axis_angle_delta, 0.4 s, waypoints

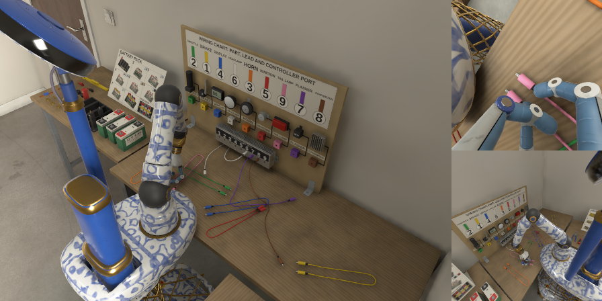R 266 205 28, -47 -11 -87, 86 18 -49, 28, tips 0 28 102, 16 10 132, -17 10 133. Base. Camera -415 -755 1236, 56 50 -66, 67 -74 1

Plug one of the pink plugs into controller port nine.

position: -0.5 0.1 -1.7; rotation: -0.01 0.15 -0.99 0.3; gripper: 2.8; thumb: 0.0 0.0 -0.1; index: 0.1 0.0 0.0; middle: 0.0 0.0 0.0
base: 0.0 0.0 0.0
